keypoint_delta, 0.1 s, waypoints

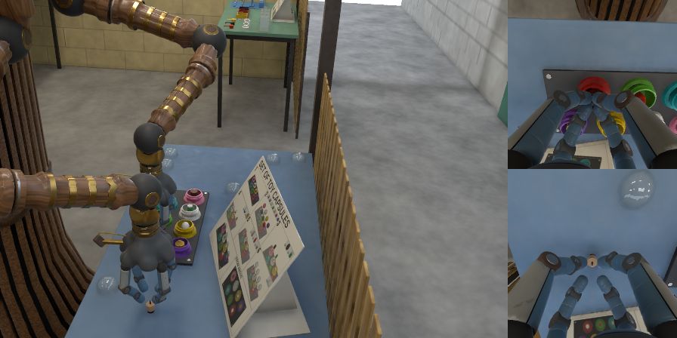R -210 886 965, 0 100 0, 73 0 69, 31, tips 0 -25 179, 25 0 179, 0 25 178, -25 0 179. L -246 893 1244, 0 100 0, -69 0 72, 6, tips 0 13 179, 14 0 179, 0 -14 179, -16 1 179. Base. Camera 950, 2 49 87, 100 -5 0

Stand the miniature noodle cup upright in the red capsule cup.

R499521501509501505495501493t500505500i494500500m500496500r505500500 L500497501492500509509500490t500508499i506500499m500494499r496499500 B500499500
